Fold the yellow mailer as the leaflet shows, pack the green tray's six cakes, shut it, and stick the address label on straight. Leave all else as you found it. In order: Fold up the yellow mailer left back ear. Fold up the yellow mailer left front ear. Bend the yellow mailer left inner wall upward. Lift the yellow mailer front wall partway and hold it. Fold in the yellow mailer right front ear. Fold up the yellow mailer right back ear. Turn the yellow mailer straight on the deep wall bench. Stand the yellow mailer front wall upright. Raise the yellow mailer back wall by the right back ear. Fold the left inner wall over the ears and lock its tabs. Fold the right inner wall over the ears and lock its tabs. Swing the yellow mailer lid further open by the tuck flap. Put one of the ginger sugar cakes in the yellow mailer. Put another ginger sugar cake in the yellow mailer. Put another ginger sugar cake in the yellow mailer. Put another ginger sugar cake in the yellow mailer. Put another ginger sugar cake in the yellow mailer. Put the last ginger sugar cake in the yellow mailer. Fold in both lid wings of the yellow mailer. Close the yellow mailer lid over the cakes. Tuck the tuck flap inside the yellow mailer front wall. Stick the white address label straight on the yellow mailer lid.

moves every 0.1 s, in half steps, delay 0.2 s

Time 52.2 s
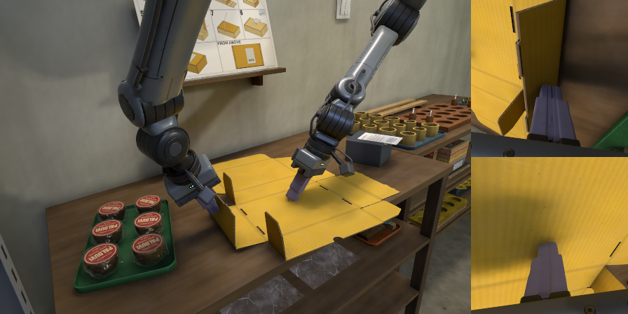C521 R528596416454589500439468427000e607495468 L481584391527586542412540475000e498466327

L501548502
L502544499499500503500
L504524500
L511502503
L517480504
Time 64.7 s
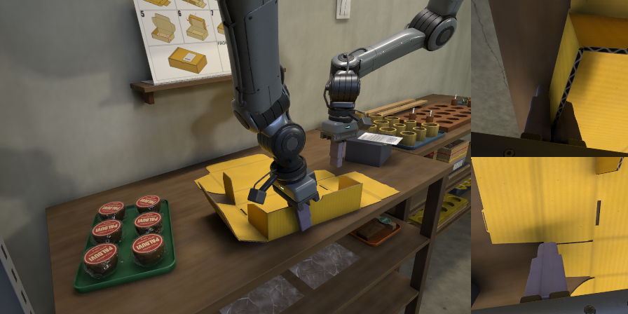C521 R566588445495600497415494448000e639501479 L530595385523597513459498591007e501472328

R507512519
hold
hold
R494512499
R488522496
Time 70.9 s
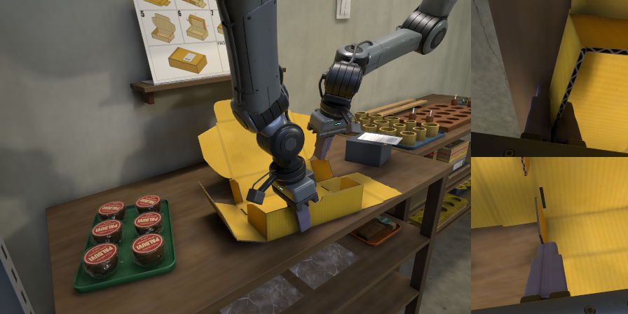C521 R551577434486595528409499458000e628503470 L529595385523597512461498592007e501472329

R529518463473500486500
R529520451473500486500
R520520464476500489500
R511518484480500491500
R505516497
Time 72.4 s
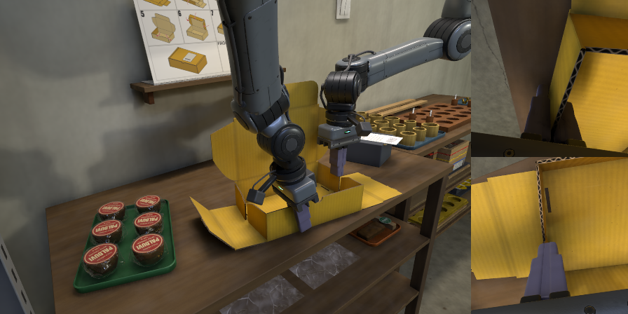C521 R559583422500600500410500457000e637508453 L529595385522597513461497592007e501471328

hold
hold
hold
L499494503499500498500
L499460503
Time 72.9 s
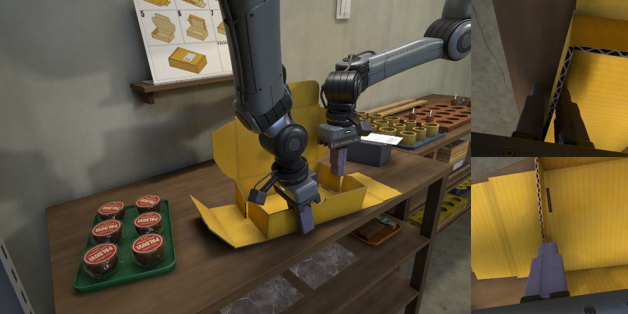C521 R559583422500600500410500457000e637508453 L530595384522597513461496592017e501471327

L499424503496500498500e478458483
L497412502493500497500e476452484
L488416503494496499484e481454481
L449436494494474499500
L400456480493448500500
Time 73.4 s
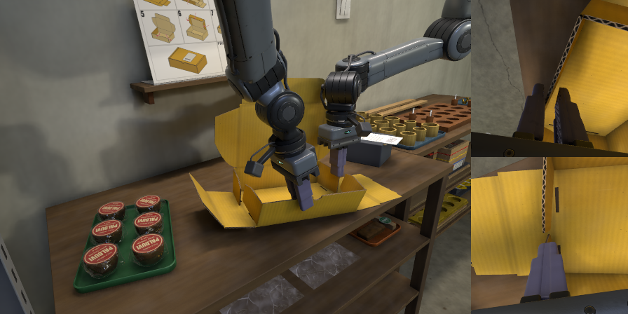C521 R559583422500600500409500458000e637508453 L529579385523597511461499592011e498464324

L374462475491436501500
L376470476490436499500
R499500503 L384482481493436493500
L391492484498436485500
L394498486500436481500
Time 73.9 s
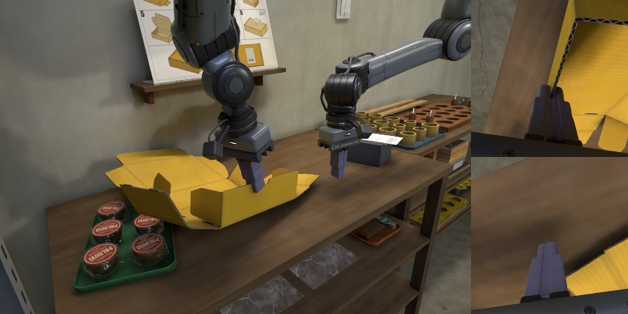C521 R559585422500600500410500457000e637508454 L502568380519597516422505562003e497452314

L398504491501436478500
L404512497501438476500
L411522504501438476500
L432550519500438474500
L457580537502442473500
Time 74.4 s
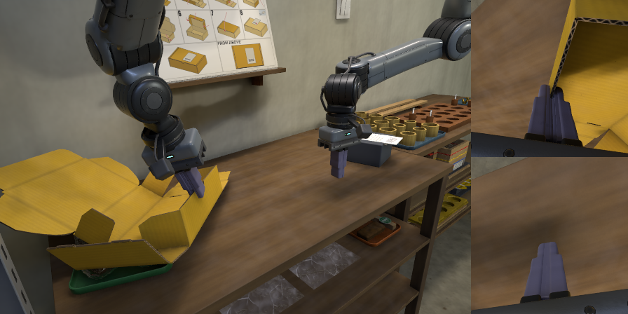C521 R559585422500600500410500457000e637508454 L474568378525592531403523509003e496453315

L500604538503462479500
L530612529501484490500
L535580514
L518542503497500499500
L507512503
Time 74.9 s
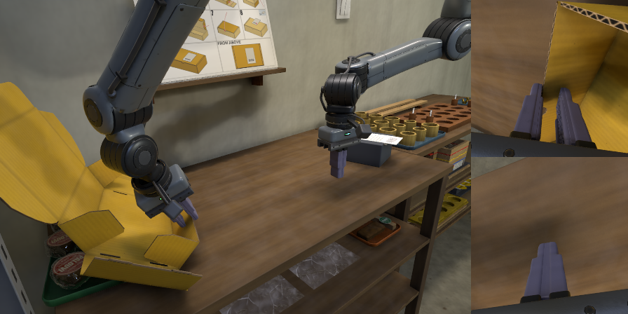C521 R559585422500600500410500457000e637507454 L469588386526587543411538476017e499470335

hold
hold
hold
R517474501501498509500 L500472500
R534448502501496516500 L499438498
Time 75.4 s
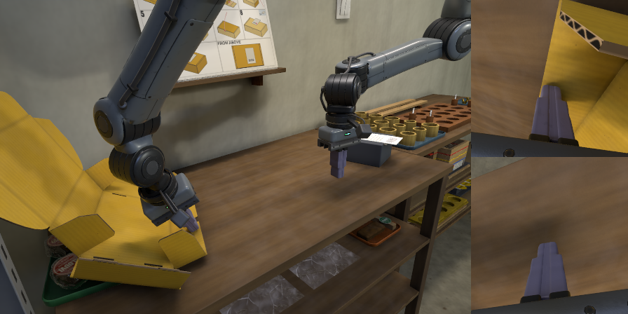C521 R559585422500600500410500457000e637508454 L470592386527587542411539476000e500474339

R543440501500494519500 L501414494500496500500
R540440501500494519500 L504406491498490501500
R540438501501494521500 L500428481495470503500
R540440501501494521500 L502458473492448505540
R543440501500494519500 L506482468490436506500
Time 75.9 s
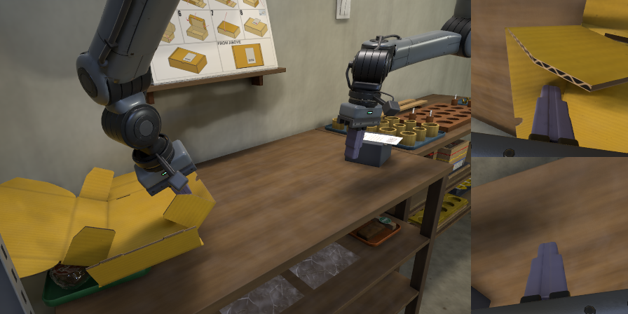C521 R568571423485599500412486454000e651507461 L470572384522588542412537469000e498463321

R538442500501494516500 L502492466491436508500e523468438
R523464500500496512500 L500496462491436508500e518470453
L501496460490436506500
L502494458490436506500
L504494457488436507500
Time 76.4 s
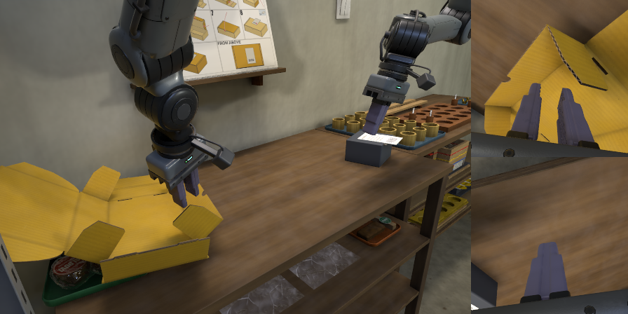C521 R577557423471596499418474450000e659499481 L471568376495592539439528426023e505454302

L506496456488436507500
L504498457491436508500
L506504456491436508500
R500500500 L507508458488440507500
L506506475493462504500
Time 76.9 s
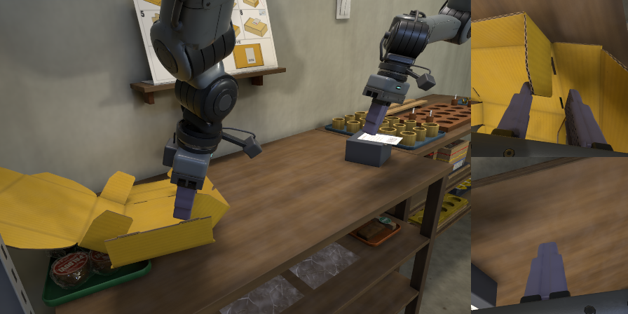C521 R577558423470596499418474450000e659499482 L472567363469594515498516401040e508450296

L500502493
hold
hold
hold
hold
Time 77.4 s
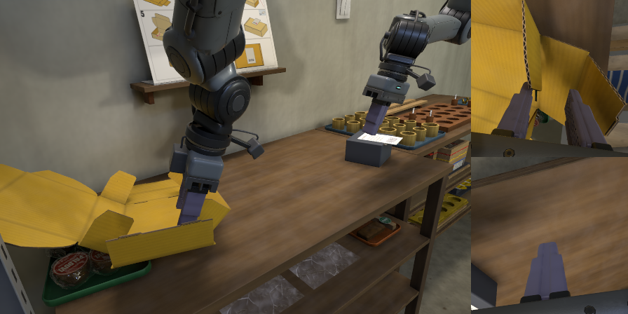C521 R577558423471596499418474450000e659499482 L473568358464593504520512403040e508452297

L501502502
R499500498
hold
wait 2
L507504522487480499500
L512506542473462498500e484584581
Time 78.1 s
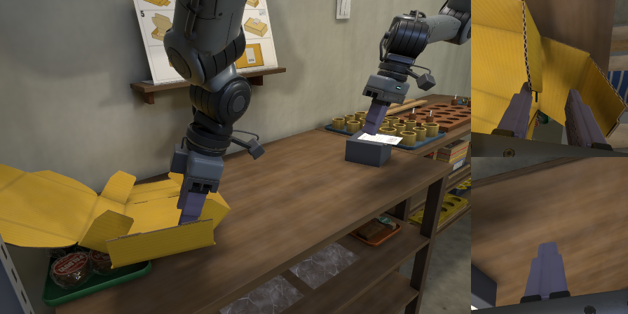C521 R577558423470596499418474450000e659499482 L473568358464593504520512403040e508453297

L520512554477468500500e494588584
L527528542488486500460e516574552
L528532518e523548521
L513516506
L499502503
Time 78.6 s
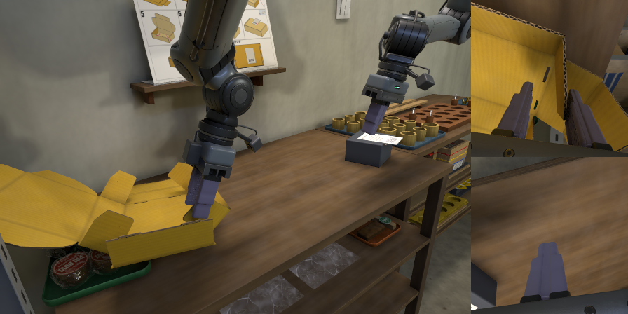C521 R577557423470596499418474450000e659499482 L476571367466593485539499408040e508470311

hold
hold
hold
hold
hold
